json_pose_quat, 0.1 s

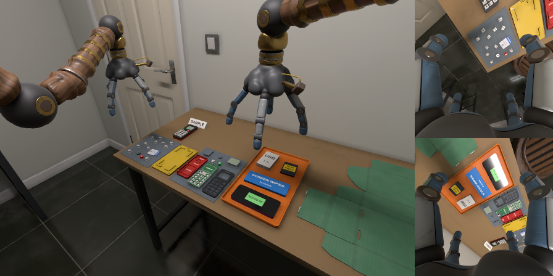R 623 -262 1046, 0 -1 -100, 0 100 -1, 195, tips 0 -110 179, 109 0 179, 0 109 179, -109 0 179. L 704 316 1027, 0 -1 -100, 0 -100 1, 195, tips 0 110 179, 110 0 179, 0 -110 179, -110 0 179. Base. Camera 45 -326 1358, 77 34 -53, 37 -93 -5
{"right": {"position": [0.623, -0.262, 1.046], "rotation": [0.001, 0.000, -1.000, 0.003], "gripper": 0.195, "thumb": [0.000, -0.110, 0.179], "index": [0.109, 0.000, 0.179], "middle": [0.000, 0.109, 0.179], "ring": [-0.109, 0.000, 0.179]}, "left": {"position": [0.704, 0.316, 1.027], "rotation": [0.003, 1.000, 0.000, 0.000], "gripper": 0.195, "thumb": [0.000, 0.110, 0.179], "index": [0.110, 0.000, 0.179], "middle": [0.000, -0.110, 0.179], "ring": [-0.110, 0.000, 0.179]}, "base": [0.000, 0.000, 0.000]}

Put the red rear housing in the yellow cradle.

{"right": {"position": [0.624, -0.265, 1.045], "rotation": [0.000, 0.000, -1.000, 0.001]}, "left": {"position": [0.705, 0.312, 1.028], "rotation": [0.001, 1.000, 0.000, -0.001]}, "base": [0.007, -0.015, -0.089]}
